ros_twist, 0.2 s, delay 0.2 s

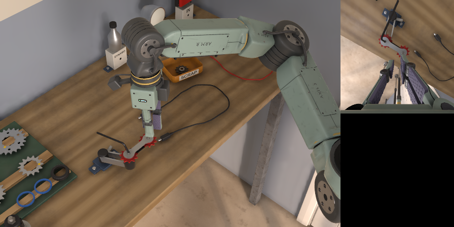R 682 -7 143, -4 3 -100, 21 -98 -3, 16. Camera 360 633 940, 27 -63 -72, -92 -39 0

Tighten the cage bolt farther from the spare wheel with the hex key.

twist: {linear: {x: 0.051, y: 0.006, z: -0.001}, angular: {x: 0.13, y: -0.01, z: 1.96}}
gripper: {position: 0.016}
